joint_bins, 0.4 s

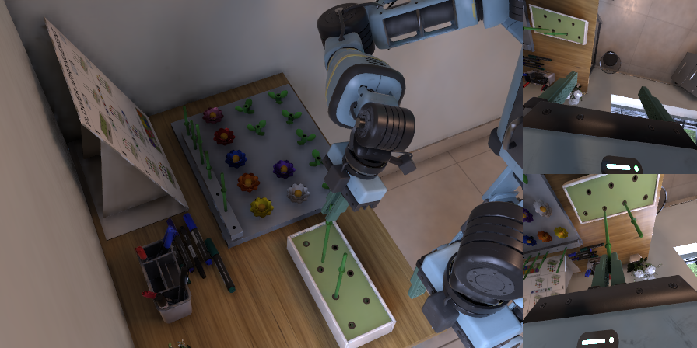R joints 77 27 -68 109 54 -101 71, 475 -98 278, 35 0 -94, 0 100 0, 6. L joints 119 35 -90 83 -75 103 -130, 501 208 466, 0 0 -100, 0 100 0, 110. Torso joints 508. Base. Camera 812 362 1178, -24 -53 -81, -91 41 -1

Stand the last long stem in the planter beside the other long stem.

120 130 125 124 121 138 125 0 128 128 128 128 128 128 128 255 128 128 128 128
